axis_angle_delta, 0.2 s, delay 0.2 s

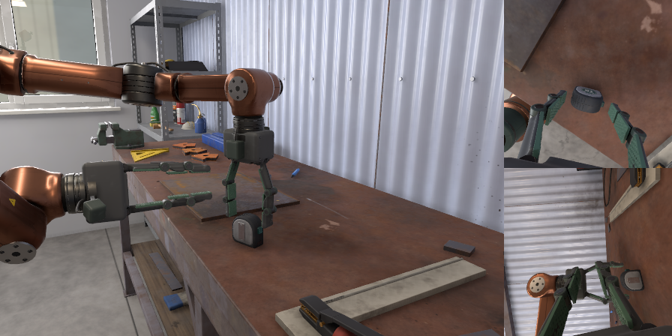R 658 169 1074, 78 63 -1, 11 -16 -98, 34. L 699 321 969, 0 0 -100, 93 -37 0, 90. Camera 950 -401 1252, -31 92 -23, 95 32 0

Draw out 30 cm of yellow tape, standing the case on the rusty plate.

right position: 0.0 0.0 0.0; rotation: 0.75 -0.66 0.05 0.1
left position: 0.0 0.0 -1.6; rotation: -0.12 -0.96 0.26 0.2
